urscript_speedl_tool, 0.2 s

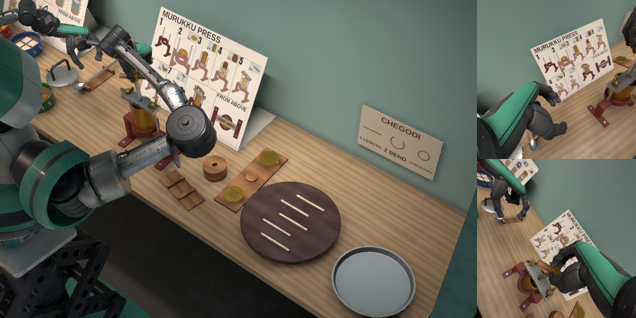R -327 1154 1372, 0 100 0, 20 0 98, 13, tips 15 33 124, 23 60 125, 6 62 125, -10 42 56, -22 42 51. L -488 1223 1524, 25 92 -30, -77 -1 -64, 42, tips 15 -18 124, 24 -75 125, 7 -75 125, -10 -41 66, -22 -39 59. Base. Camera 1445, -3 74 67, 100 4 0

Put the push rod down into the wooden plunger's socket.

speedl(in_tool([0.004, 0.002, 0.031, -0.03, 0.04, 0.40]), a=5) # right
rq_move(254) # right
set_thumb([0.000, 0.000, 0.000]) # right
set_index([0.000, 0.000, 0.000]) # right
set_middle([0.000, 0.000, 0.000]) # right
set_ring([0.000, 0.000, 0.000]) # right
set_little([0.000, 0.000, 0.000]) # right
speedl(in_tool([0.000, 0.000, 0.000, 0.00, 0.00, 0.00]), a=5) # left
rq_move(144) # left
set_thumb([0.000, 0.000, 0.000]) # left
set_index([0.000, 0.000, 0.000]) # left
set_middle([0.000, 0.000, 0.000]) # left
set_ring([0.000, 0.000, 0.000]) # left
set_little([0.000, 0.000, 0.000]) # left
set_base([0.000, 0.000, 0.00])
